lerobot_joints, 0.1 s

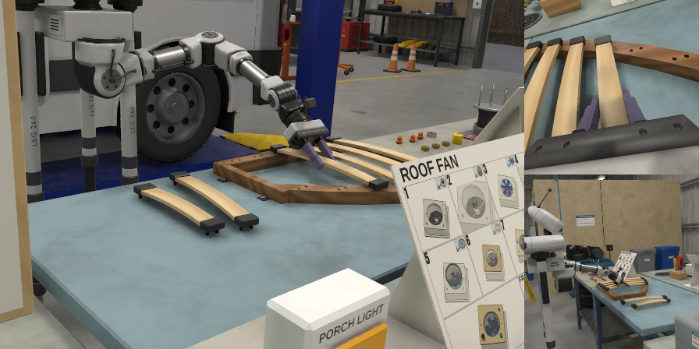R joints -92 103 102 103 95 24 -19, 792 332 51, 79 -1 -61, -1 -100 1, 38. Torso joints 541. Base. Camera 1738 -782 479, -69 65 -31, 67 74 6
{"j1.pos": -91.6, "j2.pos": 102.7, "j3.pos": 102.4, "j4.pos": 103.1, "j5.pos": 95.4, "j6.pos": 24.1, "j7.pos": -19.4, "grip.pos": 34, "t1.pos": 541.3, "forward.pos": 0.0, "left.pos": 0.0, "turn_left.pos": 0.0}

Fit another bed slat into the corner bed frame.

{"j1.pos": -91.5, "j2.pos": 102.4, "j3.pos": 102.8, "j4.pos": 103.0, "j5.pos": 96.2, "j6.pos": 23.8, "j7.pos": -19.8, "grip.pos": 25, "t1.pos": 541.3, "forward.pos": 0.0, "left.pos": 0.0, "turn_left.pos": 0.0}
